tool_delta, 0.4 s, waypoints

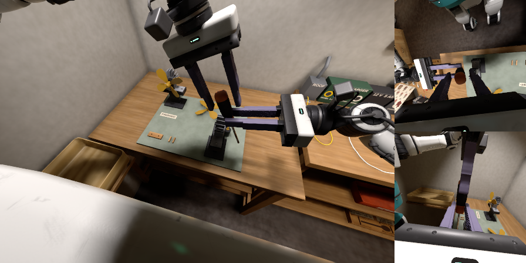R 89 274 254, -94 23 25, 25 0 97, 27. L 64 229 261, 41 91 -11, -87 42 24, 57. Base. Head 15 53. Camera 555, 0 80 60, 100 0 0

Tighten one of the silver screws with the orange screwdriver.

R500500500500500500490 L500500514500500500500 B500500500
